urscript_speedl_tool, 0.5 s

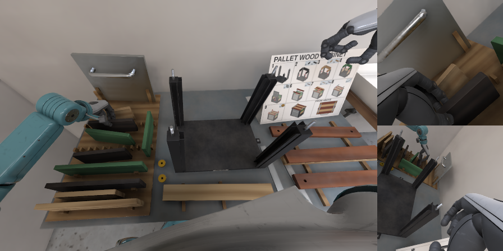R 398 214 355, 0 100 0, -91 0 41, 19, tips 17 23 106, 17 71 107, 6 44 74. L -328 472 348, 0 100 0, 7 0 -100, 12, tips 15 -33 125, 24 -59 126, 6 -59 126. Base. Head -16 56. Camera 554, 0 82 57, 100 0 0

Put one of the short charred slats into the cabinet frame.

speedl(in_tool([0.000, 0.000, 0.000, 0.00, 0.00, 0.00]), a=5) # right
rq_move(202) # right
set_thumb([0.000, 0.000, 0.000]) # right
set_index([0.000, 0.000, 0.000]) # right
set_middle([0.000, 0.000, 0.000]) # right
speedl(in_tool([0.000, 0.000, -0.001, 0.00, 0.00, 0.00]), a=5) # left
rq_move(255) # left
set_thumb([0.004, -0.030, -0.013]) # left
set_index([-0.002, 0.013, -0.006]) # left
set_middle([-0.002, 0.012, -0.008]) # left
set_base([0.000, 0.000, 0.000])
set_head([0.00, 0.00])
